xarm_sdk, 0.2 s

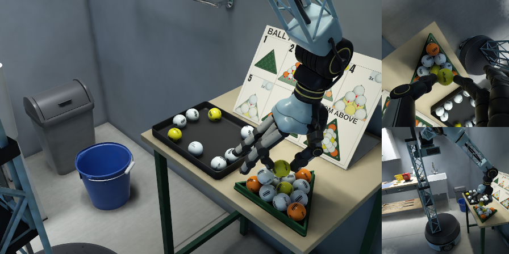R 359 -568 130, -12 15 -98, -63 75 19, 36, tips 0 -31 176, 30 95 176, 0 28 178, -30 103 174. Camera -353 -852 736, 66 51 -56, 59 -80 -3
arm.set_servo_cartesian([358.8, -567.6, 129.6, 168.9, 0.0, -139.9])
arm.set_gripper_position(199)
arm.move_thumb(0.0, -30.7, 175.8)
arm.move_index(30.3, 94.6, 176.2)
arm.move_middle(0.0, 28.2, 177.8)
arm.move_ring(-30.3, 102.8, 173.5)

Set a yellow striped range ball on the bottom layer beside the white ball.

arm.set_servo_cartesian([359.1, -568.3, 126.5, 168.9, -0.1, -139.9])
arm.set_gripper_position(117)
arm.move_thumb(0.0, -23.5, 173.9)
arm.move_index(30.3, 94.2, 176.3)
arm.move_middle(0.0, 16.8, 174.8)
arm.move_ring(-30.3, 108.7, 169.7)
